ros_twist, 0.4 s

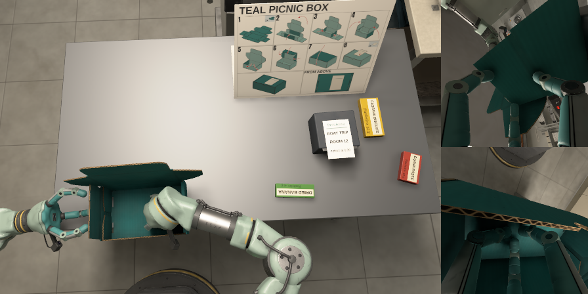R 490 -72 19, 1 29 -96, 18 94 29, 14, tips 0 -14 145, 14 8 147, -14 8 147. L 499 93 122, 11 -99 10, 6 -10 -99, 77, tips 0 44 146, 42 -24 146, -41 -24 147. Base. Camera 419 -253 1016, 25 -1 -97, -5 -100 0

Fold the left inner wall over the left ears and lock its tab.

right_twist: {linear: {x: 0.000, y: 0.000, z: 0.000}, angular: {x: 0.00, y: 0.00, z: 0.00}}
right_gripper: {position: 0.027}
right_thumb: {thumb_x: 0.000, thumb_y: 0.000, thumb_z: 0.002}
right_index: {index_x: 0.000, index_y: 0.000, index_z: 0.000}
right_middle: {middle_x: 0.000, middle_y: 0.000, middle_z: 0.000}
left_twist: {linear: {x: 0.004, y: -0.035, z: -0.003}, angular: {x: 0.66, y: 0.07, z: -0.02}}
left_gripper: {position: 0.080}
left_thumb: {thumb_x: 0.000, thumb_y: 0.003, thumb_z: -0.001}
left_index: {index_x: 0.000, index_y: 0.000, index_z: 0.000}
left_middle: {middle_x: 0.000, middle_y: 0.000, middle_z: 0.000}
cmd_vel: {linear: {x: 0.000, y: 0.000}, angular: {z: 0.000}}
